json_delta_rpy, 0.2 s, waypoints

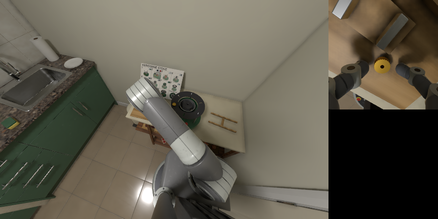R 493 403 837, 2 -4 -100, 55 -83 5, 43, tips 0 -35 176, 30 121 160, 0 31 179, -30 125 157. Base. Camera 8 173 1709, 53 12 -84, 23 -97 0

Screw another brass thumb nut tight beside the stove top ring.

{"arm": {"position": {"x": 0.4, "y": 0.3, "z": -4.8}, "rotation": {"roll": 0.1, "pitch": -0.1, "yaw": 0.0}, "grip": 0.22, "thumb": {"thumb_x": 0.0, "thumb_y": 5.0, "thumb_z": 0.0}, "index": {"index_x": 0.0, "index_y": 3.9, "index_z": -3.6}, "middle": {"middle_x": 0.0, "middle_y": -6.0, "middle_z": 0.0}, "ring": {"ring_x": 0.0, "ring_y": 0.1, "ring_z": -0.2}}}
